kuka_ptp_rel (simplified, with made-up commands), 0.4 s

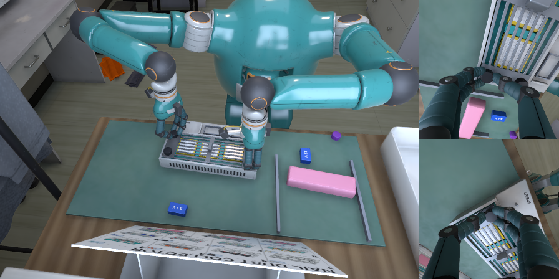R joints 121 98 -77 131 -74 88 93, 398 -274 868, 0 -1 -100, -85 52 0, 11, tips 0 -14 144, 12 14 145, -12 15 146. L joints 130 37 -78 92 -78 90 -87, 475 -45 867, 0 0 -100, -99 -15 0, 11, tips 0 14 144, 12 -14 146, -12 -14 146. Torso joints 323. Base. Camera 966 -76 1519, -64 -10 -76, -11 99 -3

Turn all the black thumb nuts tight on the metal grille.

R: PTP_REL {A1 -0.27, A2 -0.03, A3 0.43, A4 -0.08, A5 0.27, A6 -0.03, A7 12.61}
R: GRIP(0.0)
R: SET_middle({middle_x 0.0, middle_y -1.0, middle_z -1.1})
L: GRIP(0.5)
